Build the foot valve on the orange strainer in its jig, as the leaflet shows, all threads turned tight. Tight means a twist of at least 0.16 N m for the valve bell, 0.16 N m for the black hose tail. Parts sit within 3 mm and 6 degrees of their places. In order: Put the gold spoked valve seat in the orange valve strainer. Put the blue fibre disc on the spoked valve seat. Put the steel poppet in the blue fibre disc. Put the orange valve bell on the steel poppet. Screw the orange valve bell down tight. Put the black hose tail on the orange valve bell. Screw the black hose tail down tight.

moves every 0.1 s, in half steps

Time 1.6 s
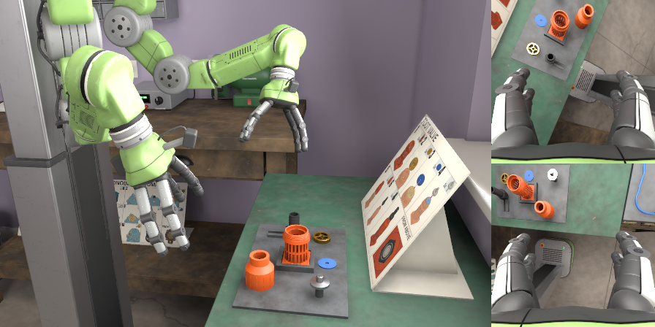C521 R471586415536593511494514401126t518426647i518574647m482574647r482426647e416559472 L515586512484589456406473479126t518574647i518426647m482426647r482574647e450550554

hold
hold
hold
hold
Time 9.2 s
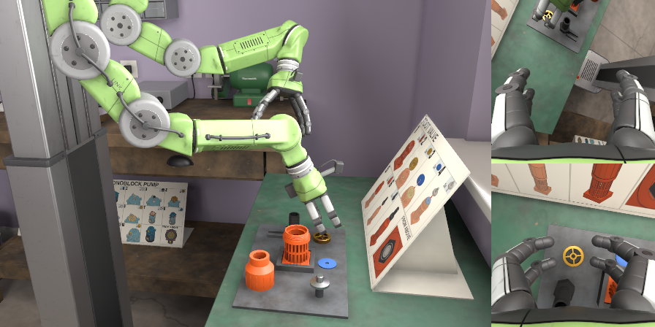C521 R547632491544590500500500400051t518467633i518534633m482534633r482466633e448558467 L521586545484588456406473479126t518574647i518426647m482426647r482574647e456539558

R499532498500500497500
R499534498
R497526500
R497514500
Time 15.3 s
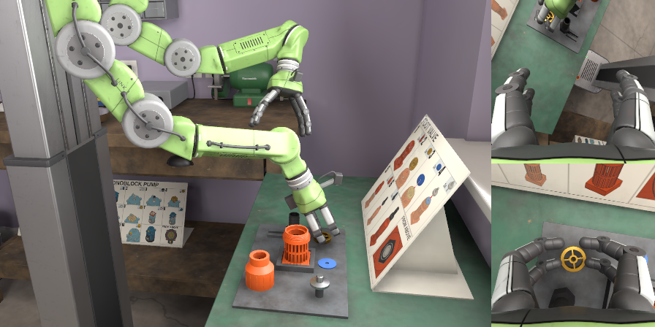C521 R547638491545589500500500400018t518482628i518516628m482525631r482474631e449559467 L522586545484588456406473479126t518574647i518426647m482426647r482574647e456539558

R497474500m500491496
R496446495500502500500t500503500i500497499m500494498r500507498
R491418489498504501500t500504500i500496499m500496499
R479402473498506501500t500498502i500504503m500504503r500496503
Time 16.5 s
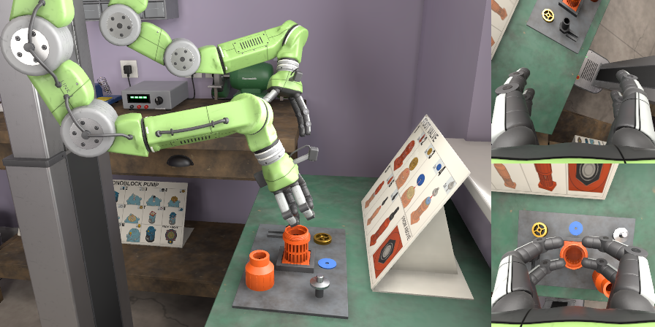C521 R529615467545589496491500400023t518480631i518520630m482520631r482480630e425559459 L521586545484588456406473479126t518574647i518426647m482426647r482574647e456539558

hold
R518498527500498500500t500498500i500502500m500502500r500498500
R540498552500496500500t500492501i500508500m500508500r500492500
R556502570500494500500t500487502i500513502m500513502r500487502
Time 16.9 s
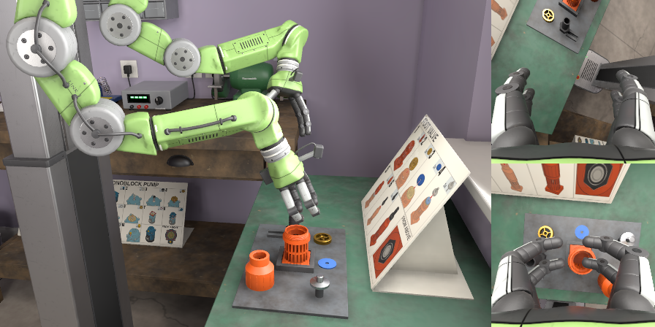C521 R533615472544590496492500400028t518477631i518522631m482522631r482478630e430559460 L521586545484588456406473479126t518574647i518426647m482426647r482574647e456539558

R561510579500492500500
R555534571500492500500
R544560557502492499500
R524570535502492499500
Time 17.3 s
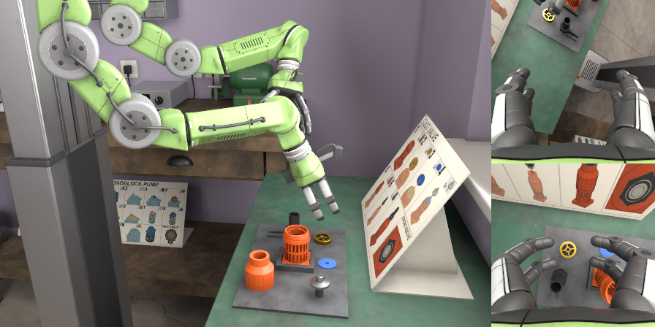C521 R545621486544590498497499400049t518467632i518532632m482533633r482467632e445558465 L522586545484588456406473479126t518574647i518426647m482426647r482574647e456539558

R507564515502494499500i500501500
R498538504
hold
R498500497
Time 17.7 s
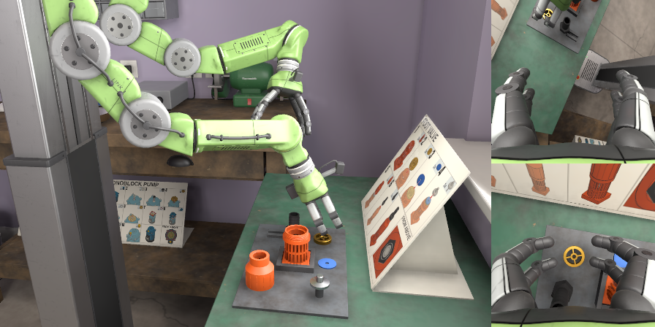C521 R547632490544590500500499400050t518467633i518533632m482533633r482467632e448558466 L522586545484588456406473479126t518574647i518426647m482426647r482574647e456539558

hold
R499502498
R499516498
R499532498500498497500
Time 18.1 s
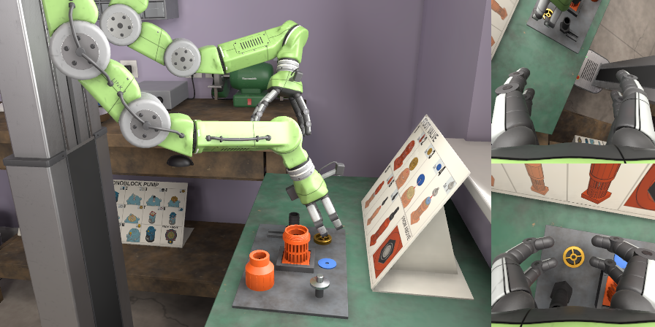C521 R547633490544590500501500400050t518467633i518533632m482533633r482467632e448558466 L522586545484588456406473479126t518574647i518426647m482426647r482574647e456539558

R499534498
R499526498
R496514498
hold
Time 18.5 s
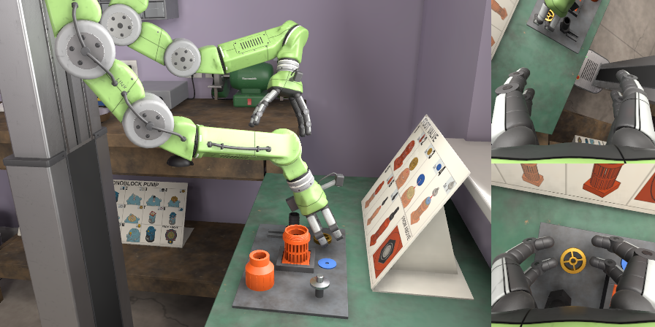C521 R548639490545589500501500400050t518467633i518533632m482533633r482467632e449559467 L522586545484588456406473479126t518574647i518426647m482426647r482574647e456539558

hold
hold
Rt500503498i500497498m500498498r500503498
Rt500509498i500492498m500492498r500508498
Rt500512499i500488499m500489499r500512499
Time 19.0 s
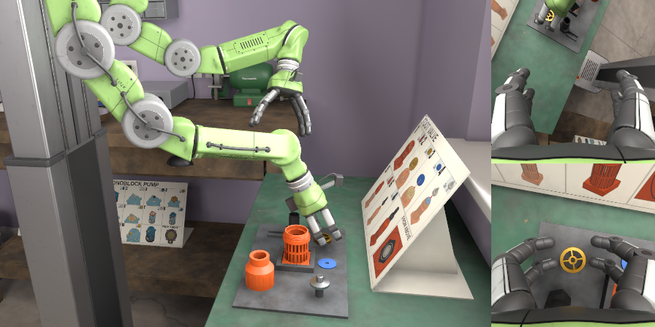C521 R547639489545589500501500400044t518470631i518531631m482531631r482470631e449559467 L522586545484588456406473479126t518574647i518426647m482426647r482574647e456539558

Ri500489500m500489500r500507500
Rt500505500i500495500m500495500r500499500
Rt500498499i500499499m500497498r500502499
Rt500500499i500498498m500494497r500507498
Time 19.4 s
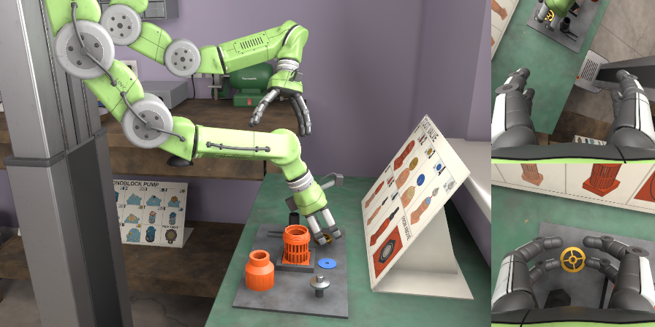C521 R547639489545589500501500400026t518479631i518521631m482525632r482473631e449559467 L521586545484588456406473479126t518574647i518426647m482426647r482574647e456539558

Rt500500499i500497498m500494497r500508498
Rt500502499m500494497r500508497
Ri500497499m500493497r500509497
Rt500502499m500492496
Ri500497499m500491496r500510496
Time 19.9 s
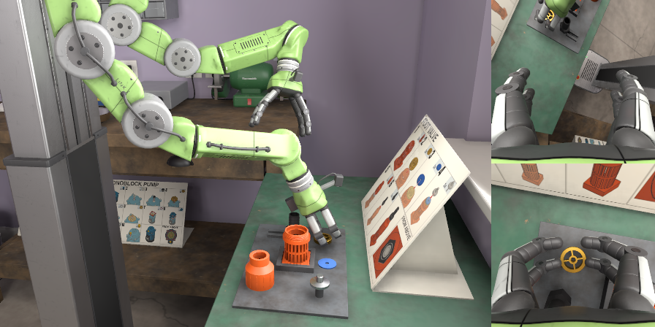C521 R547639489545589501501500400021t518480629i518518629m482525631r482474631e449559467 L522586545484588456406473479126t518574647i518426647m482426647r482574647e456539558

Rm500490496r500511496
Ri500498499
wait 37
R499498498
hold
R500496500
R500494500
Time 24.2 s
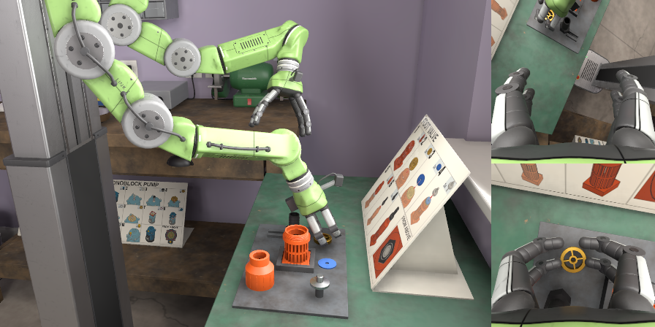C521 R547639489545589500501500400019t518481629i518516628m482526631r482474631e449559467 L522586545484588456406473479126t518574647i518426647m482426647r482574647e456539558

hold
R497494500
hold
R499492498
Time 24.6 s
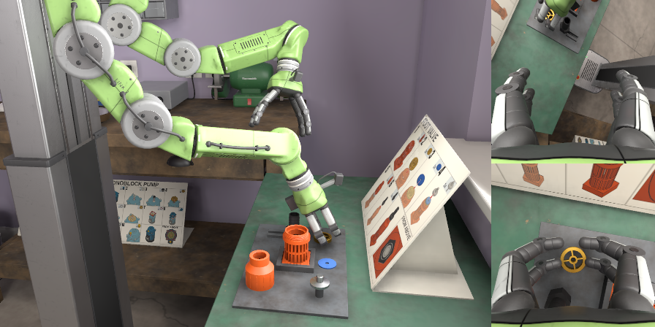C521 R547638489545589500501500400019t518481629i518516628m482526631r482474631e449559467 L522586545484588456406473479126t518574647i518426647m482426647r482574647e456539558

R500488500
R500484500
hold
hold
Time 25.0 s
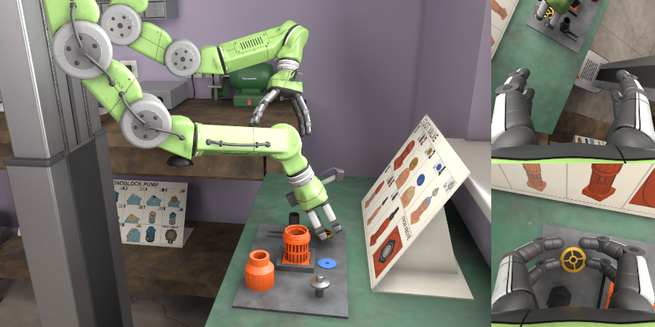C521 R548636489545589500501500400019t518481629i518516628m482526631r482474631e448559466 L522586545484588456406473479126t518574647i518426647m482426647r482574647e456539558

hold
R497498500
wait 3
R495458496500502500500
R490418490501506502500
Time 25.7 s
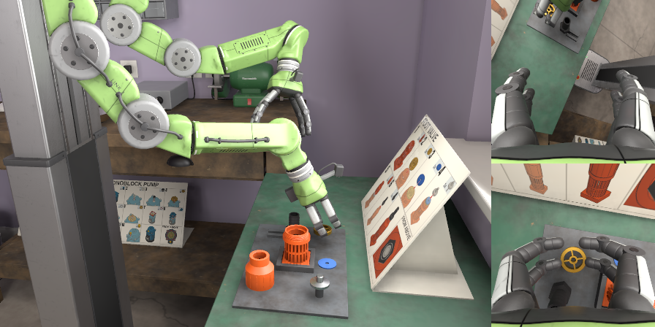C521 R547630489545589500500500400019t518481629i518516628m482526631r482474631e447559466 L522586545484588456406473479126t518574647i518426647m482426647r482574647e456539558

R479400473500508500500
R463404455500508500500
R445434431501508502500
R433470415500508503500
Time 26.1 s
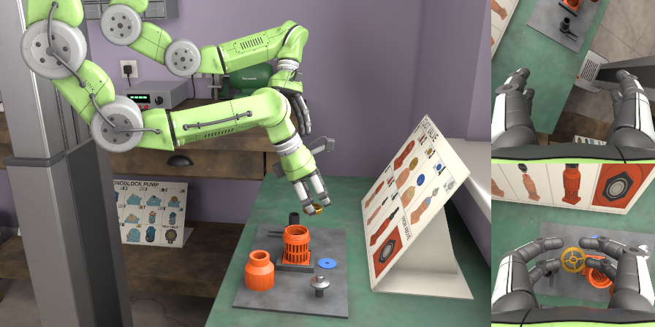C521 R537614478545589498494501400019t518481629i518515628m482526631r482474631e436559462 L521586545484588456406473479126t518574647i518426647m482426647r482574647e456539558

R435496421498506501500
R449508436498506501500
R470508465
Re489490499
